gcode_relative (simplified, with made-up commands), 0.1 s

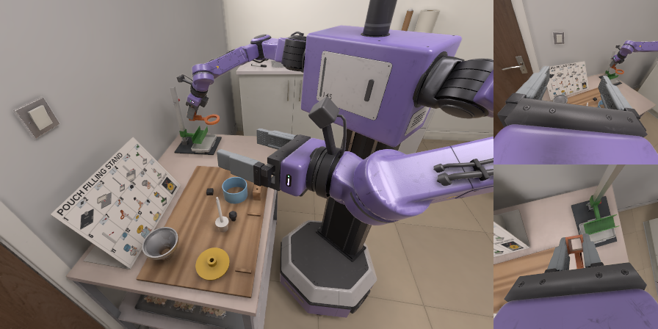R 364 -580 255, 19 -47 -86, -80 -58 14, 28. L 546 80 488, 27 -96 -7, -96 -26 -14, 94. Base. Camera 733 351 710, -45 -65 -62, -79 61 -6

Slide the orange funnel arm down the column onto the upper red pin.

T1 G91 G1 X-4.1 Y-16.0 Z15.8 A0.1 B-0.8 C0.8 S0.0
